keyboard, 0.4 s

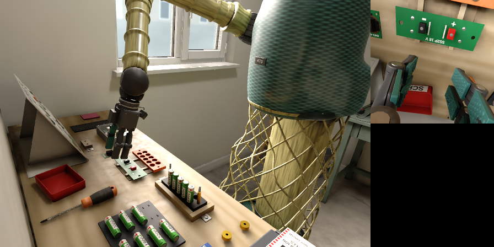R -202 381 680, -25 96 -11, 54 4 -84, 56. Base. Camera 484, 2 38 93, 100 -6 0

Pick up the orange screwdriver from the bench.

> a4 f10 s60 k6 q5 j8
